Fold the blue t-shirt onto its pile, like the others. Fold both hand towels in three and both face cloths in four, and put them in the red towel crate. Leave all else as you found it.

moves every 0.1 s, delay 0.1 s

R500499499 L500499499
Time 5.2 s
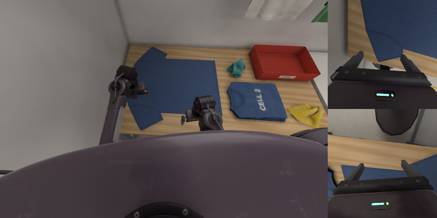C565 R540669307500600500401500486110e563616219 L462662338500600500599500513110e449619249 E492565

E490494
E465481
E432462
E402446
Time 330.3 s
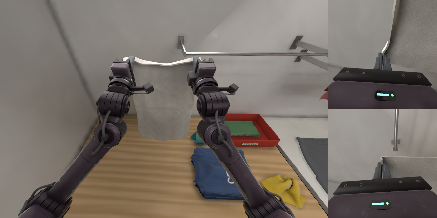C540 R530542371494478597501597522003e575617269 L471542372508478597501597522003e419612272 E500540

B512515500
B506507500
hold
hold
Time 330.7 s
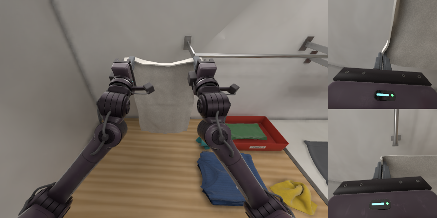C540 R530542371494478597501598522003e575617268 L472542371508478597500597522003e420612272 E500540

hold
hold
hold
hold
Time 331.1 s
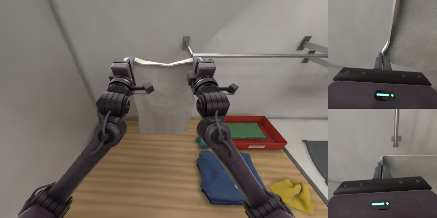C540 R530542371494478597500597522003e573617270 L471542372508477597500597523003e417612273 E500540

hold
hold
hold
hold
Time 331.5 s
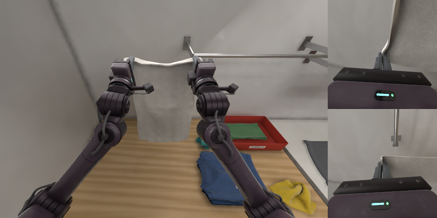C540 R530542371494478597500597522003e574617270 L471542372508478597500597523003e418612273 E500540

hold
E500506
E500528
E500556
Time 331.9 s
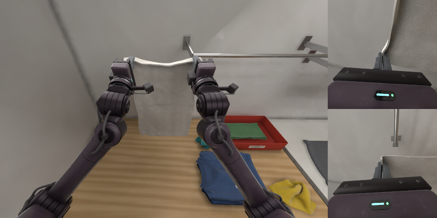C540 R530542371494478597500597522003e574616270 L471542372508478597500597522003e418612273 E500540

E500576
E500576
E500555
hold
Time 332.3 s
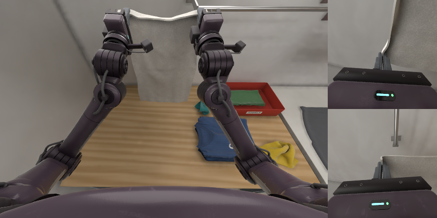C556 R530536375494478597500597522003e574611274 L471537376508478597500597523003e418607276 E500556

hold
hold
hold
hold
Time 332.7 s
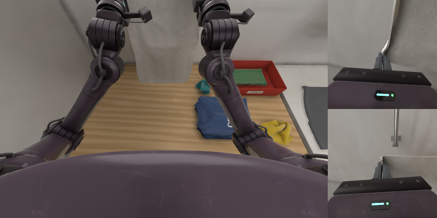C562 R530535377494478597500597522003e574609275 L471535378508478597500597523003e418605278 E500562

hold
hold
hold
hold
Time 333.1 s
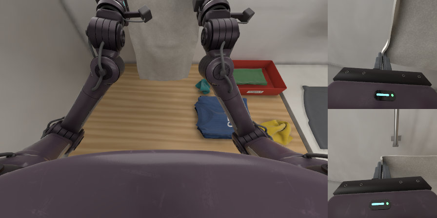C562 R530535377494478597500597522003e574609275 L471535378508478597500597523003e418605278 E500562

hold
hold
hold
hold
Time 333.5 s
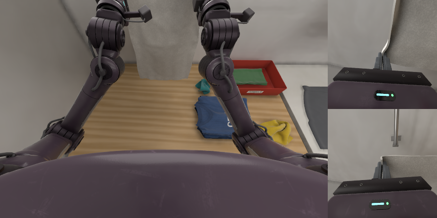C562 R530535377494478597500597522003e574609275 L471535378508478597500597523003e418605278 E500562

hold
hold
hold
hold
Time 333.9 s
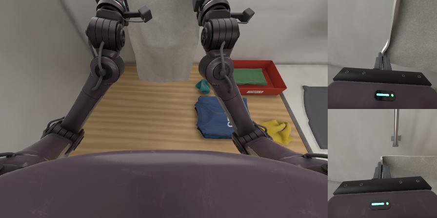C562 R530535377494478597500597522003e574609275 L471535378508478597500597523003e418605278 E500562

hold
hold
hold
hold
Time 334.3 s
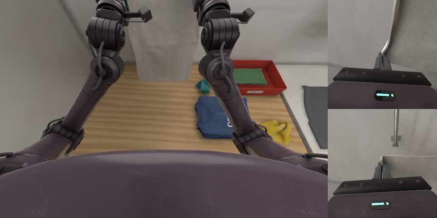C562 R530535377494478597500597522003e574609275 L471535378508478597500597523003e418605278 E500562

R501503498499500500500 L500503498499500500500
R501508498497499500500 L501508498497501500500
R502515498494498500500 L501515498494501500500
R504522497492497500500 L501522497492502500500
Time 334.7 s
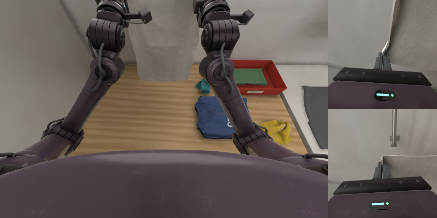C562 R530537377493480598500598520003e574610274 L471537377509480597500598520003e418605277 E500562

R505531496489496499500 L502530496489503501500
R505537496487496499500 L503536495487503501500
R504538494486496500500 L503539494486502500500
R503539493485496501500 L501539494485502500500
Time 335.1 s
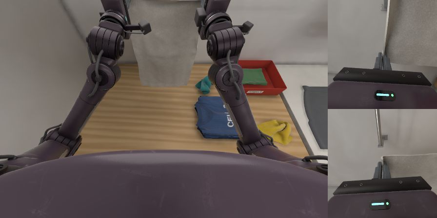C562 R532550376488495599500600505003e578612267 L472550377512495599500600505003e416608272 E500562

R503539493485497500500e488510483 L501538493485502500500
R502538492485499500500e485509485 L501538491485501500500
R501537487485500500500e485508486 L500537487485500500500
R500536482485500500500e486508485 L499536482485500500500
